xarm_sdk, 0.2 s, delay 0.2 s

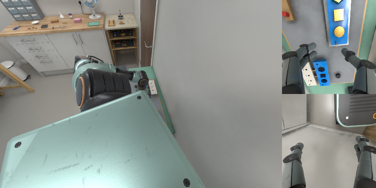R 184 -265 628, 3 -4 -100, 2 100 -4, 126, tips 0 -75 146, 12 74 147, -12 74 147. L 294 499 954, 0 0 -100, -89 45 0, 62, tips 0 40 145, 12 -39 146, -12 -39 146. Base. Head 65 54. Camera 83 68 1682, 25 53 -81, 90 -43 0
right.set_servo_cartesian([184.4, -265.4, 627.5, -177.9, 1.8, 178.9])
right.set_gripper_position(850)
right.move_thumb(0.0, -74.9, 145.6)
right.move_index(11.5, 73.6, 146.7)
right.move_middle(-11.5, 73.6, 146.7)
left.set_servo_cartesian([294.3, 498.7, 953.9, 179.9, -0.4, -116.6])
left.set_gripper_position(419)
left.move_thumb(0.0, 40.2, 145.2)
left.move_index(11.5, -39.2, 146.1)
left.move_middle(-11.5, -38.9, 146.2)
base.move(0.0, 0.0, 0.0)
head.move(64.7, 54.0)

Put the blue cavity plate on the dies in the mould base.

right.set_servo_cartesian([184.2, -265.4, 627.5, -178.0, 1.9, 178.9])
left.set_servo_cartesian([351.6, 584.3, 952.8, 180.0, 0.1, -109.1])
left.move_thumb(0.0, 41.0, 144.7)
left.move_index(11.5, -39.9, 146.1)
left.move_middle(-11.5, -39.2, 146.2)
